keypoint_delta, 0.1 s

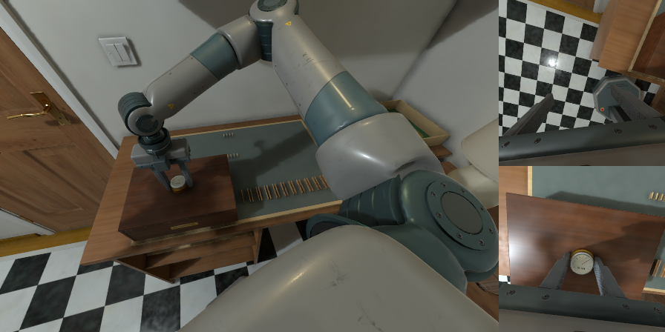R -221 479 320, 0 100 0, 98 0 20, 54. L -556 328 42, 0 100 0, 80 0 60, 128. Base. Head -37 50. Camera 1430, 0 77 64, 100 0 0

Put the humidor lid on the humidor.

R500501500476500495527499506 L500500500500500500500500500 B500500500 E501500
